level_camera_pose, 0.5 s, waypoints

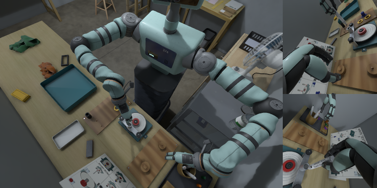R -38 610 195, -1 100 0, 41 1 -91, 8, tips 13 28 104, 18 49 105, 4 49 105. L 182 654 22, -17 99 2, 98 17 -9, 41, tips 12 -12 105, 17 -66 105, 3 -66 105. Base. Camera 850, 4 88 47, 100 -5 0
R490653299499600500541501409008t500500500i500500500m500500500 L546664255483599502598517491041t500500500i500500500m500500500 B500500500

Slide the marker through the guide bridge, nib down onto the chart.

R493654298500600500542500409000t501511497i499493498m500497499 L545664256483599502598517491041i500499500
